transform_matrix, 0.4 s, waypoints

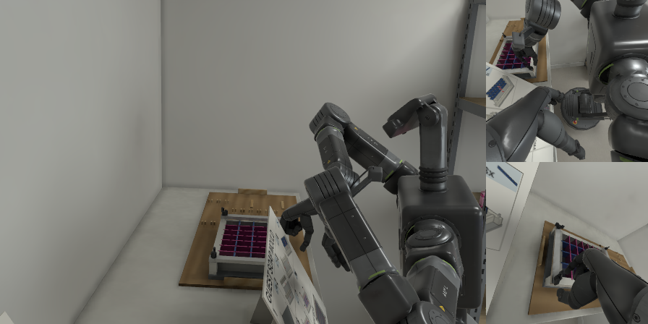R 365 28 119, 1 0 -100, 98 -19 1, 20, tips 15 23 124, 15 71 125, 7 44 74, -10 40 66, -21 39 59. L 177 263 201, -58 5 -81, -35 89 30, 96, tips 15 12 123, 21 -106 124, 4 -106 125, -13 -107 122, -28 -104 102. Base. Camera 201 1240 659, 24 -94 -25, -97 -26 4
right matrix: 0.195 0.981 0.009 0.365 0.981 -0.195 0.005 0.028 0.006 0.008 -1.000 0.119; gripper: 0.020; thumb: 0.015 0.023 0.124; index: 0.015 0.071 0.125; middle: 0.007 0.044 0.074; ring: -0.010 0.040 0.066; little: -0.021 0.039 0.059
left matrix: -0.740 -0.345 -0.578 0.177 -0.452 0.891 0.047 0.263 0.498 0.296 -0.815 0.201; gripper: 0.096; thumb: 0.015 0.012 0.123; index: 0.021 -0.106 0.124; middle: 0.004 -0.106 0.125; ring: -0.013 -0.107 0.122; little: -0.028 -0.104 0.102
base: 0.000 0.000 0.000

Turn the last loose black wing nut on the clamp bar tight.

right matrix: 0.092 0.996 0.000 0.336 0.996 -0.092 0.000 0.022 0.000 0.000 -1.000 0.104; gripper: 0.022; thumb: 0.015 0.021 0.125; index: 0.015 0.073 0.126; ring: -0.010 0.041 0.066
left matrix: -0.740 -0.345 -0.577 0.177 -0.453 0.890 0.047 0.263 0.497 0.296 -0.815 0.201
